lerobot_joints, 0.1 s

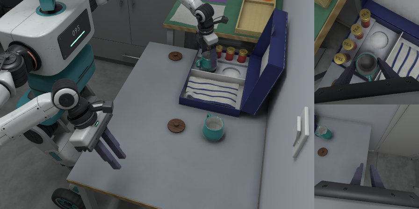R joints 79 79 -59 122 -97 90 41, 452 -360 219, 42 1 -91, 0 -100 -1, 26. L joints 103 47 -117 77 -89 70 68, 581 381 70, 16 13 -98, 62 -78 0, 82. Torso joints 314. Base. Camera 717 -773 945, -23 65 -72, 95 32 -1
{"right_j1.pos": 79.4, "right_j2.pos": 79.5, "right_j3.pos": -58.8, "right_j4.pos": 122.0, "right_j5.pos": -96.9, "right_j6.pos": 89.8, "right_j7.pos": 40.7, "right_grip.pos": 20, "left_j1.pos": 102.6, "left_j2.pos": 47.4, "left_j3.pos": -117.3, "left_j4.pos": 77.2, "left_j5.pos": -88.9, "left_j6.pos": 70.0, "left_j7.pos": 68.0, "left_grip.pos": 64, "t1.pos": 314.0, "forward.pos": 0.0, "left.pos": 0.0, "turn_left.pos": 0.0}

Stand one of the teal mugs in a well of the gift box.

{"right_j1.pos": 79.4, "right_j2.pos": 79.6, "right_j3.pos": -58.8, "right_j4.pos": 122.0, "right_j5.pos": -96.8, "right_j6.pos": 89.7, "right_j7.pos": 40.7, "right_grip.pos": 20, "left_j1.pos": 102.2, "left_j2.pos": 47.4, "left_j3.pos": -117.3, "left_j4.pos": 77.2, "left_j5.pos": -89.1, "left_j6.pos": 69.6, "left_j7.pos": 68.1, "left_grip.pos": 56, "t1.pos": 314.1, "forward.pos": 0.1, "left.pos": 0.0, "turn_left.pos": 0.0}
